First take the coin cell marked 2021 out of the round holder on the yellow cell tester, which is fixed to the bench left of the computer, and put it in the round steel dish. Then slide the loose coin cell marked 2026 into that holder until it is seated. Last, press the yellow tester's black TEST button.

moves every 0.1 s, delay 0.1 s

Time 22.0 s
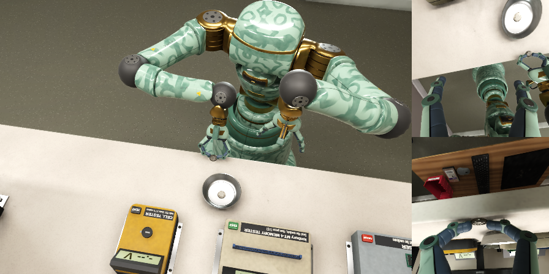C555 R507693367488580441597498477015t500485584i500512584e455662416 L543656356500600500409500541083t500550596i500451597e599642363

hold
hold
R500493501t500510495i500486492
R500484501t500511493i500483489
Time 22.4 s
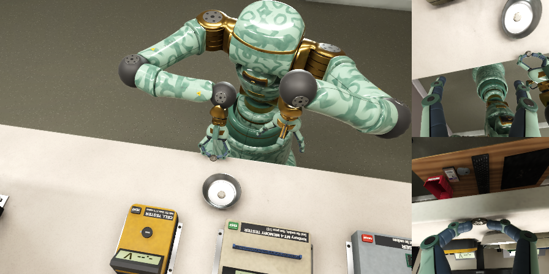C555 R507693367488580441597498477015t500486584i500512585e455661416 L543656356500600500409500541083t500550596i500451597e599642363

R500473500t500512492i500482488
R499466498
R492464489
R483468479
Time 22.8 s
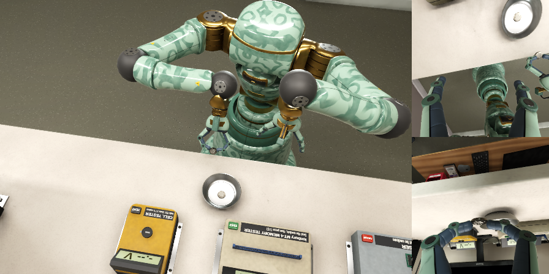C555 R506680364488580441597498477015t500486585i500512585e455654417 L543656356500600500409500541083t500550596i500451597e599642363

R476480469
R472492463
R470498460
R470500460e506503492
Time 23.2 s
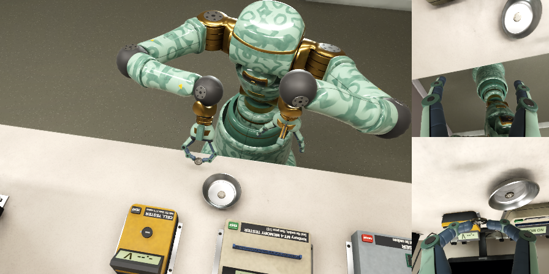C555 R495675349488580442597498477015t500486585i500512585e455654416 L543656356500600500409500541083t500550596i500451597e599642363

R470500460e509502489
R470500461e512502486
R470500461e515502484
R470500461e520502480
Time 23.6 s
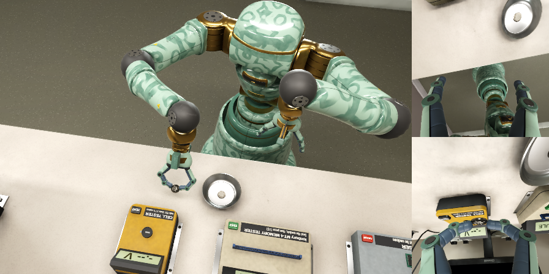C555 R482675331488580441597498477015t500486585i500512585e460655412 L543656356500600500409500541083t500550596i500451597e599642363

R473499464500501501500e525501478
R476499469e528499478
R482500478
R487500486499500500500
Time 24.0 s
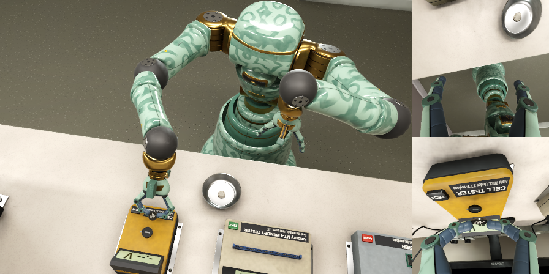C555 R472675317487580442597499476015t500486585i500512585e470654404 L543656356500600500409500541083t500550596i500451597e599642363

R494499493
R498499499
hold
hold
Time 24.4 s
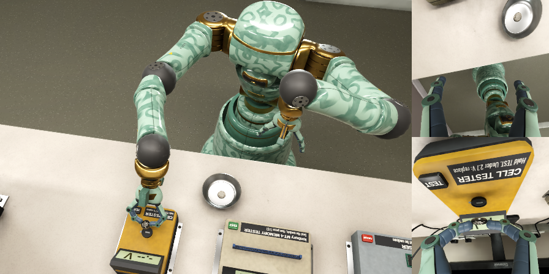C555 R471675315487580441597499476015t500486585i500512585e473654402 L543656356500600500409500541083t500550596i500451597e599642363

hold
hold
R501500503
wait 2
R500499503
hold
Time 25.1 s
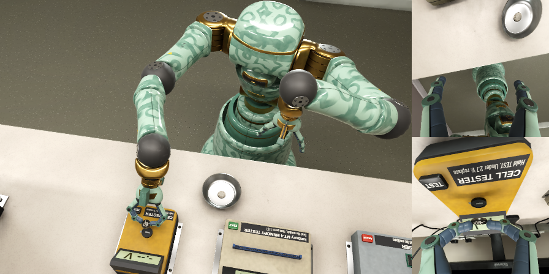C555 R471675315487580441597499476015t500486585i500512585e472654402 L543656356500600500409500541083t500550596i500451597e599642363

hold
R500505500
R500511498
R500513498
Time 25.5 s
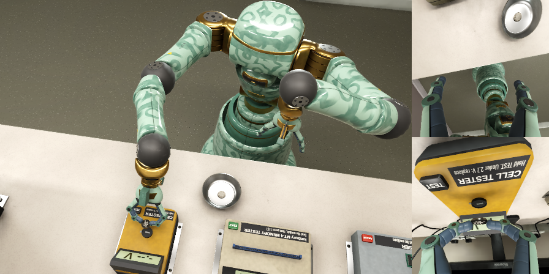C555 R471677314487580441597499476015t500486585i500512585e473655402 L543656356500600500409500541083t500550596i500451597e599642363

R500511499
R500509501
R500507502
R500505502
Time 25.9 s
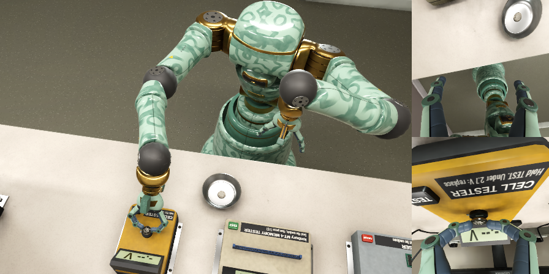C555 R470682313487580441597499476011t500487584i500510584e473658402 L543656356500600500409500541083t500550596i500451597e599642363

R500504501t500507497i500490495
R500503500t500506499
R500505499t500500505i500500505
R499507498t500501505i500499505
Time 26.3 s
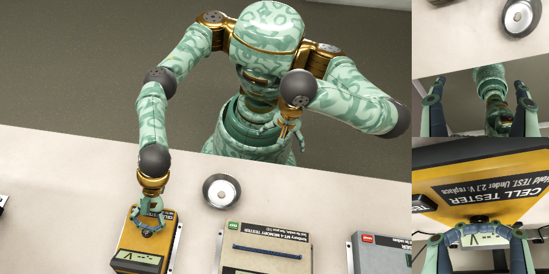C555 R470683313487580441597499476000t500494580i500502580e474658401 L543656356500600500409500541083t500550596i500451597e598642363

R499508498t500501504
R499510497t500502504
R499511497
R499511498i500503503
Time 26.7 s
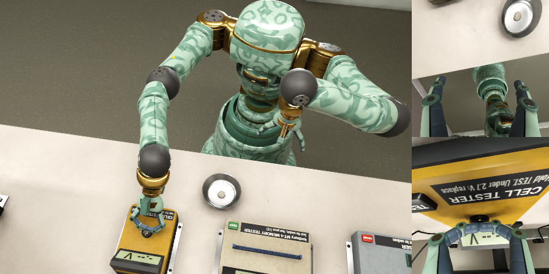C555 R470683313487579441597499476000t500495581i500502581e475658401 L543656357500600500409500541083t500550596i500451597e598643363

R500511499
R500507501t500498503
R502503502t500500501i500496500 L500499501
R502503502t500503499i500490496
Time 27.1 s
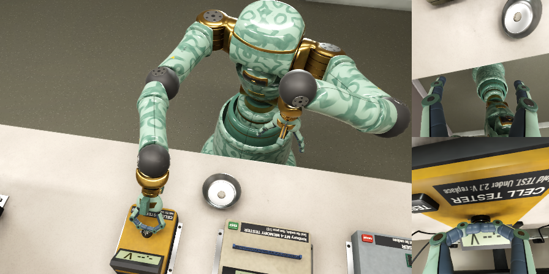C555 R470683313487580441597499476000t500496581i500503581e474658401 L543656356500600500409500541083t500550596i500451597e598643363

Rt500507497i500488493
hold
Ri500488493
hold
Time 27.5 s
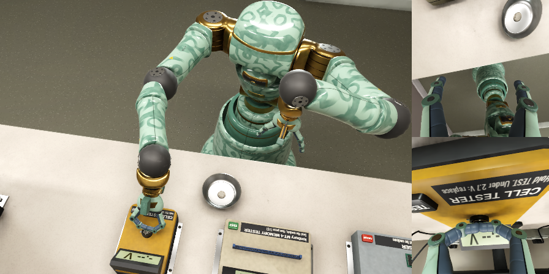C555 R470683313487580441597499477000t500495581i500502581e473658401 L543656356500600500409500541083t500550596i500451597e598642363

R500502502t500503499i500494496
Rt500495502i500505501
R500501501t500490503i500513503
Rt500488504i500515503
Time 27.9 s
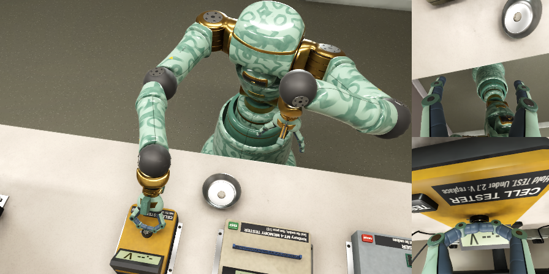C555 R471683313487580441597499477001t500492581i500504581e473658401 L543656356500600500409500541083t500550596i500451597e598642363

R500500502t500488505i500516504
R499499502t500489505i500513503
R499496503t500491504i500504501
R500491503t500499500i500499500
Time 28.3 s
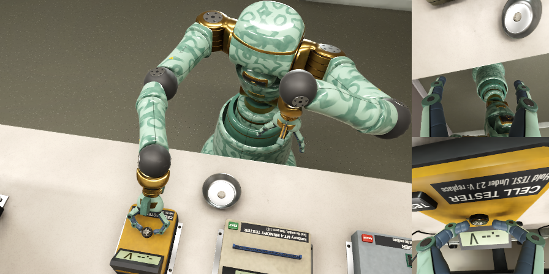C555 R470682313487580441597499476029t500480586i500520585e473658401 L543656356500600500409500541083t500550596i500451597e598642363

R501488503t500503499i500497500
R501487502t500504499i500497500
hold
R500497502
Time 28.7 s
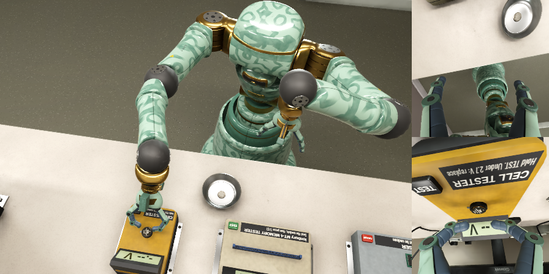C555 R470678313487580441597499476023t500483585i500517585e474656401 L543656356500600500409500541083t500550596i500451597e598642363

hold
hold
R500501502t500504500i500495500
R500503501
R500504500i500495500
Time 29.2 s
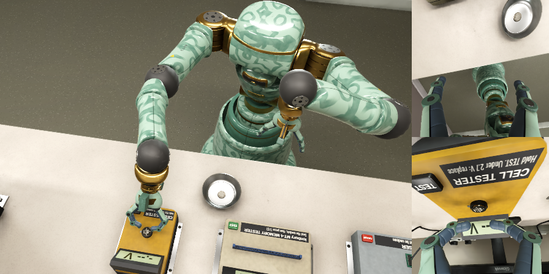C555 R470678313487580441597499476016t500486585i500513585e475656401 L543656356500600500409500541083t500550596i500451597e598642363

R500505500t500503500i500495500
R500505501t500503500
R500504501t500503500
R500503502t500499499i500498499
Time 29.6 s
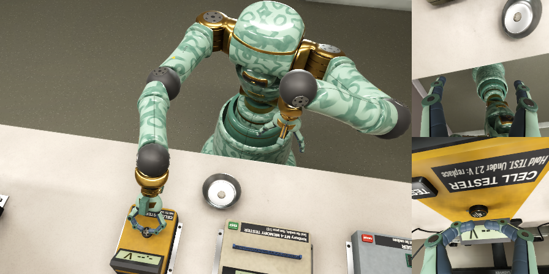C555 R470681312487580441597499476009t500489585i500509585e476657400 L543656356500600500409500541083t500550596i500451597e598642363

R500502502t500502498i500494497
R500503502t500502500i500499500
R500504503t500503499i500496498
R500504503t500501500i500503501
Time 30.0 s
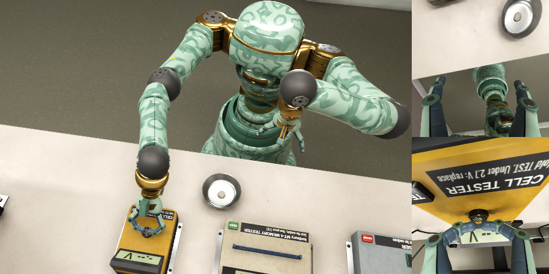C555 R470682312487580441597499476003t500491584i500506584e475658400 L543656356500600500409500541083t500550596i500451597e598642363

R500506503t500500501
R501507502
R501509502i500504502
R501511502t500499503i500504503
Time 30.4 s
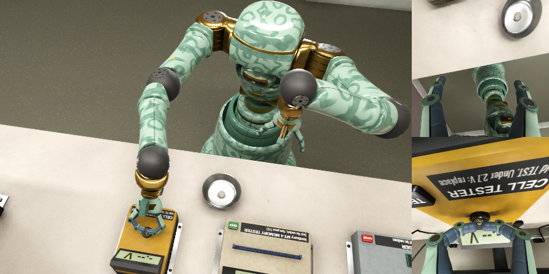C555 R470682312487579441597499476003t500492582i500506582e475658400 L543656356500600500409500541083t500550596i500451597e598642363

R501512502i500505504
R501513502i500503504
R501514502t500501501i500499501
R501515502t500503500i500495499
Rt500504499i500494498
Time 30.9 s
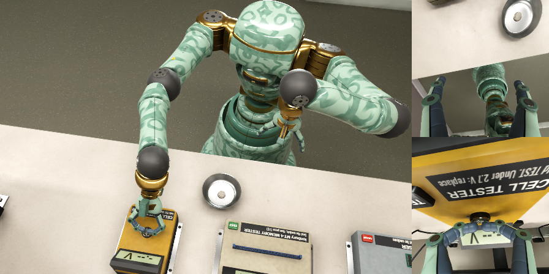C555 R470683312487579440597498477003t500492582i500506581e475658400 L543656356500600500409500541083t500550596i500451597e598642363

Rt500505499i500493498
R502513503
R503508503t500504501
R502503503t500503502i500498502
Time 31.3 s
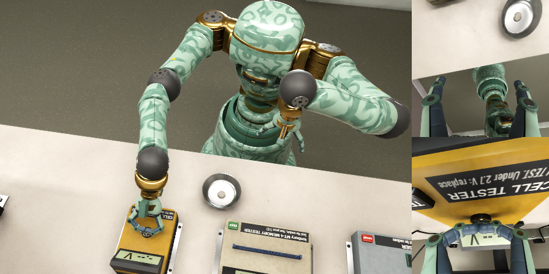C555 R470683312487579441597499477000t500493580i500502579e475658400 L543656356500600500409500541083t500550596i500451597e598643363

R502500502i500499502
R502497502t500502502i500501502
R502493502t500501502i500502502
R501490502t500500501i500502501
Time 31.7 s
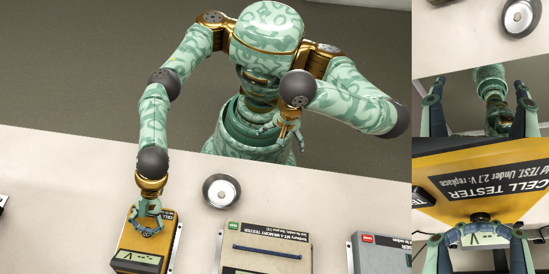C555 R470682312487580441597499477000t500494582i500503582e476658400 L543656356500600500409500541083t500550596i500451597e598642363

R501487503t500497501i500505502
R501487503t500497501
R501492503t500498501
hold
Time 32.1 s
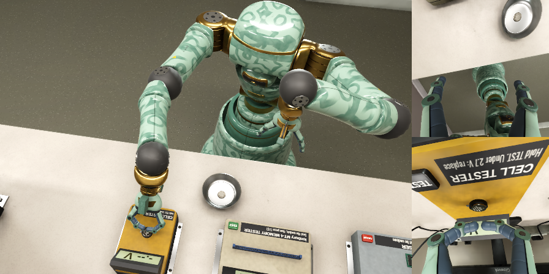C555 R470677312487580441597499476005t500492584i500507584e477655400 L543656356500600500409500541083t500550596i500451597e598642363

hold
R501502504
R501505504
R501507504
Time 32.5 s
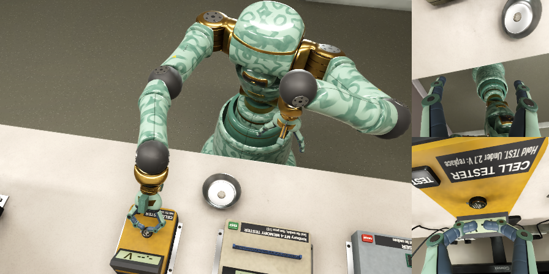C555 R470678312487580441597499476006t500491584i500508584e476656400 L543656356500600500409500541083t500550596i500451597e598642363

R501508504
R501507504
R501505503
R500504502
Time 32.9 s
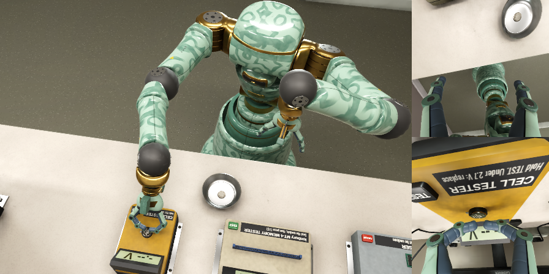C555 R471681313487580441597499476006t500491584i500508584e474658401 L543656356500600500409500541083t500550596i500451597e598642363

R500505502
R499505502
R498506501
R497507501
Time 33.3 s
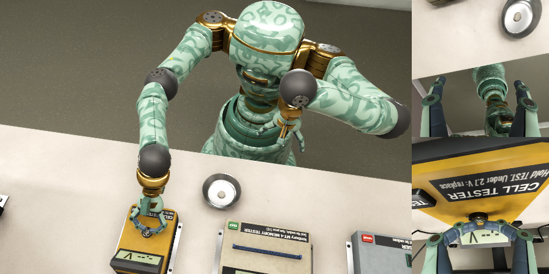C555 R470682313487579441597499477006t500492583i500509584e474659401 L543656356500600500409500541083t500550596i500451597e598642363

R497508501i500499502
R496509500t500499502
R496511500t500499503i500498503
R496511500
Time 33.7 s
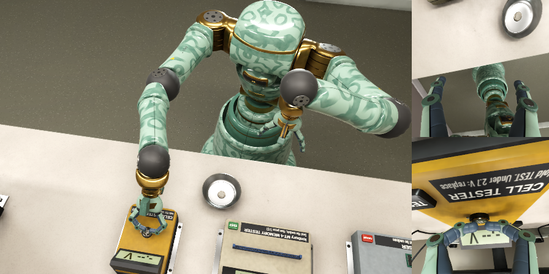C555 R470682313487579441597498477006t500493582i500510582e475659400 L544656356500600500409500541083t500550596i500451597e598642363

R496512500t500498504i500497504
Ri500497505
Rt500497505i500496505
Ri500496506
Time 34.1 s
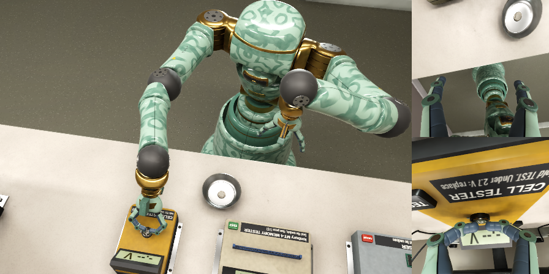C555 R470682313487579440597498477006t500493582i500510582e475659400 L543656356500600500409500541083t500550596i500451597e598643363

Rt500496506
hold
Ri500496505
Rt500495506
R497510501
R498506501t500495506i500497505
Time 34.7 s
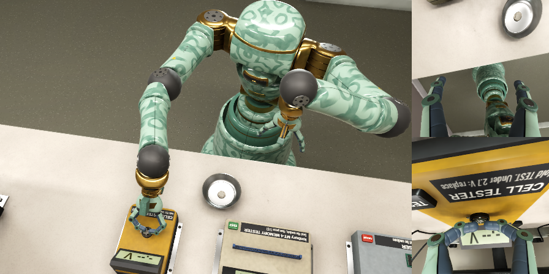C555 R470682313487579440597498477005t500492583i500508584e475659400 L543656356500600500409500541083t500550596i500451597e598643363

R498503502
R499499502
R499496502
R499493502i500500502
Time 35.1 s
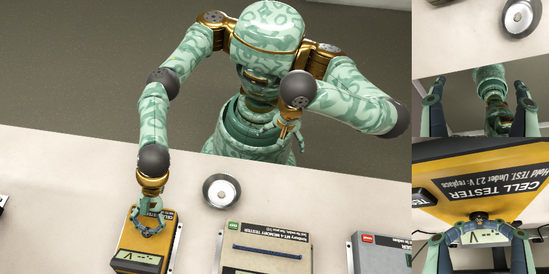C555 R470681313487580441597499476004t500491587i500506588e475658401 L543656356500600500409500541083t500550596i500451597e598642363

R500489503i500501500
R502487505t500501498i500502497
R501491504t500503496i500502496
Rt500503496
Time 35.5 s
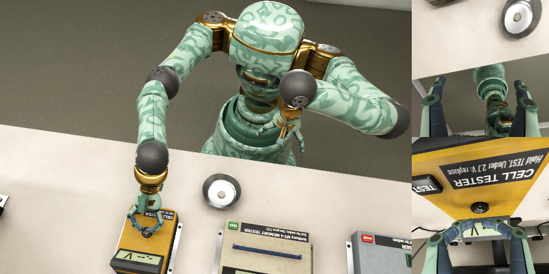C555 R470677313487580441597499476007t500489588i500507587e475656401 L543656356500600500409500541083t500550596i500451597e598642363

hold
Rt500501499
R500500504
R495500511
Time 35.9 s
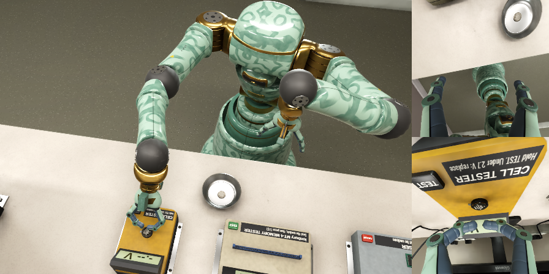C555 R470677313487580441597499476006t500491585i500508585e474656401 L543656356500600500409500541083t500550596i500451597e599642363

R490500519
R486500524
R486501525
R489506520
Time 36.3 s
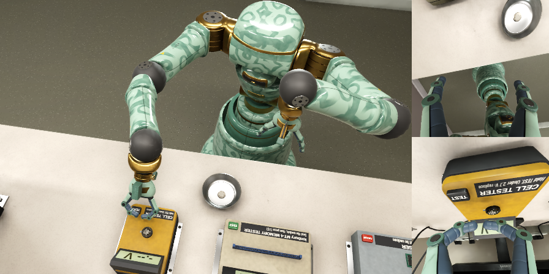C555 R465678322487580441597499476006t500491584i500508585e463658408 L543656356500600500409500541083t500550596i500451597e599642363

R492510514
R496511508
R499510504
R500508501e501502499
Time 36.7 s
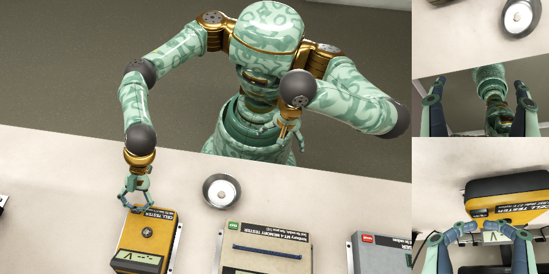C555 R462682325487580441597499476006t500491584i500508585e459661412 L543656356500600500409500541083t500550596i500451597e598642363

R500506501
R500505501
R500506501
R500506501
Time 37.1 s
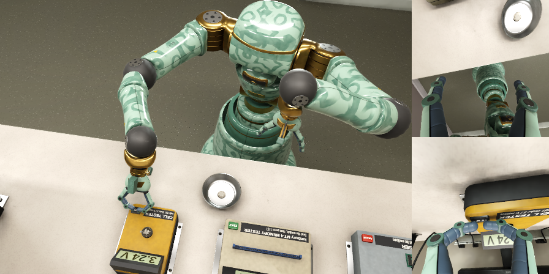C555 R462683325487579441597498476005t500492583i500508584e459661412 L543656356500600500409500541083t500550596i500451597e598642363

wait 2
Rt500501500i500496499
R501501501t500504499i500493497
R501496501t500504498i500492496
R501490501
R501487502t500496503i500505503
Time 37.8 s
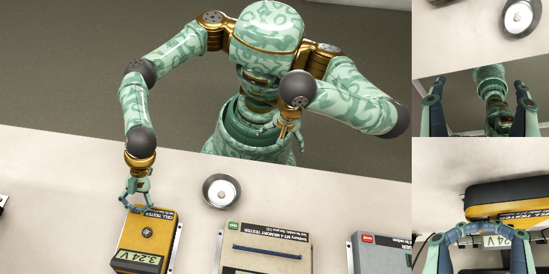C555 R462683325487580441597499476000t500495581i500503582e459660412 L543656356500600500409500541083t500550596i500451597e598642363

R501490502t500497503
hold
Rt500499501 L500499501
hold
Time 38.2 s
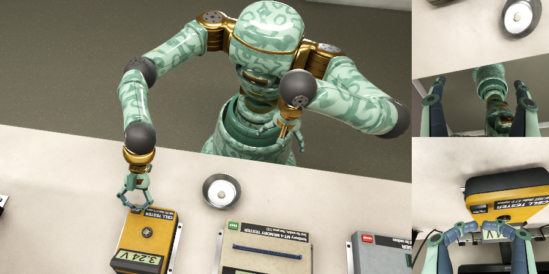C555 R462680325487580441597499476005t500492584i500508584e459659412 L543656356500600500409500541083t500550596i500451597e598642363

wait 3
R500499501
hold
hold
R500500501
hold
R501495503t500488500i500512500
R502487505t500479501i500524503
R503479510t500476507i500531511
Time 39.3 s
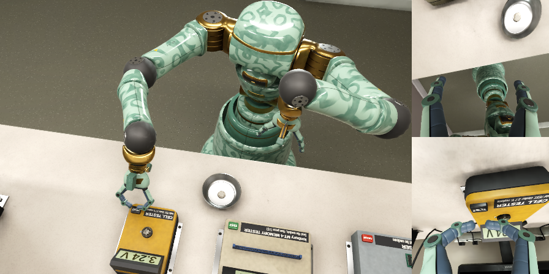C555 R463677326487580441597499476026t500481585i500518586e459658412 L543656356500600500409500541083t500550596i500451597e598642363

R504473516t500473511i500532511
R505471523t500480510
R507473529
R508478530t500494500
